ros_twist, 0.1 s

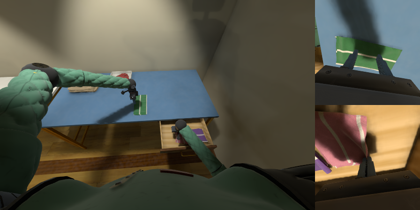R 542 -208 727, 20 0 -98, -3 100 0, 2. L 821 175 880, 0 0 -100, 100 0 0, 55. Base. Camera 138 -4 1669, 61 -4 -79, -6 -100 0

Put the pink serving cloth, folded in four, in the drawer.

right_twist: {linear: {x: 0.028, y: -0.017, z: -0.010}, angular: {x: 0.04, y: 0.01, z: -0.17}}
right_gripper: {position: 0.001}
left_twist: {linear: {x: 0.000, y: 0.000, z: 0.000}, angular: {x: 0.00, y: 0.00, z: 0.00}}
left_gripper: {position: 0.055}
cmd_vel: {linear: {x: 0.000, y: 0.000}, angular: {z: 0.00}}
